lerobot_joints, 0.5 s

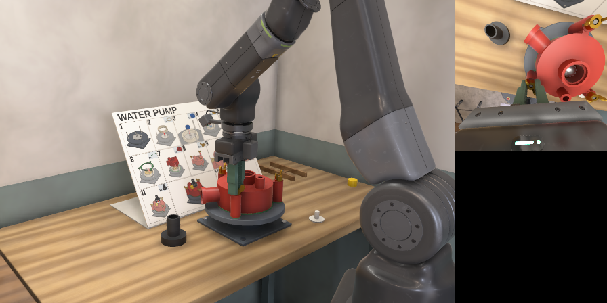R joints 17 30 100 0 50 167, 439 -186 128, 0 0 -100, -7 -100 0, 16. Torso joints 441. Base. Camera 36 652 484, 43 -86 -28, -89 -46 1
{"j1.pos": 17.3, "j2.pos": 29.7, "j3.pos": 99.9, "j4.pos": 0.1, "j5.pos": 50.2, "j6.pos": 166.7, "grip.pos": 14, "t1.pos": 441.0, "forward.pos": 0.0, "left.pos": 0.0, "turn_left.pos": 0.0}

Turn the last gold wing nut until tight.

{"j1.pos": 17.5, "j2.pos": 29.8, "j3.pos": 99.8, "j4.pos": 0.1, "j5.pos": 50.2, "j6.pos": 169.3, "grip.pos": 43, "t1.pos": 441.0, "forward.pos": 0.0, "left.pos": 0.0, "turn_left.pos": 0.0}
